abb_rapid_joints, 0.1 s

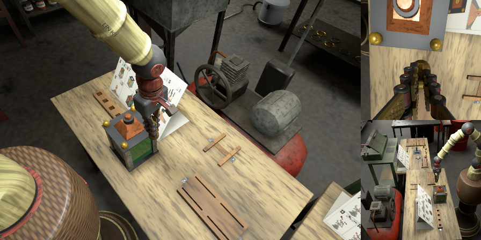R joints 16 1 37 110 0 31 -103, 447 -118 251, 1 0 -100, 100 -4 1, 5. Torso joints 351. Camera 139 -424 863, 51 34 -79, 61 -79 6
MoveAbsJ [15.9,0.6,37.0,110.4,0.1,31.4,-103.4], vmax, fine, tool0;
g_MoveTo 5.5;
Set_torso [351.5];

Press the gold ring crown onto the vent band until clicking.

MoveAbsJ [11.0,-3.7,34.2,112.4,0.1,36.9,-95.6], vmax, fine, tool0;
g_MoveTo 0.3;
